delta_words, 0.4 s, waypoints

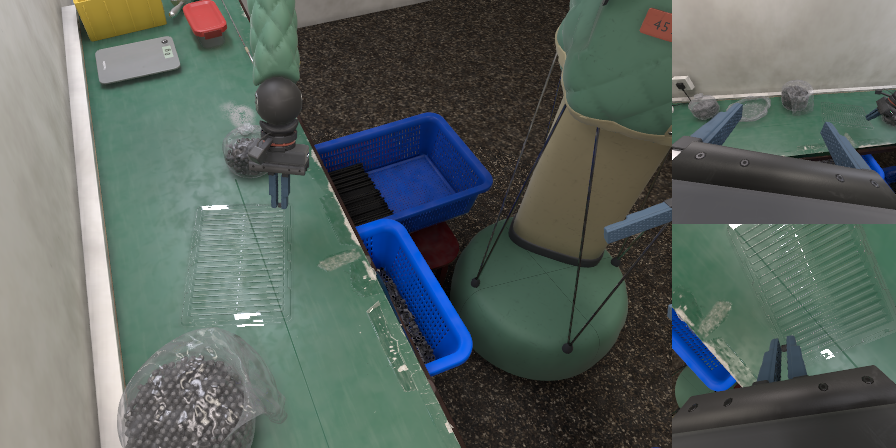R -122 821 721, -5 93 -37, -99 1 16, 10. L 329 481 324, -93 30 -21, -15 20 97, 110. Camera 1614, -1 78 63, 100 1 0

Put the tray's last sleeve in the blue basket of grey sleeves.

R right 138 down 7 near 74 tipaway 1 cw 27 tipright 1 close 2 L left 1 up 1 away 1 tipaway 0
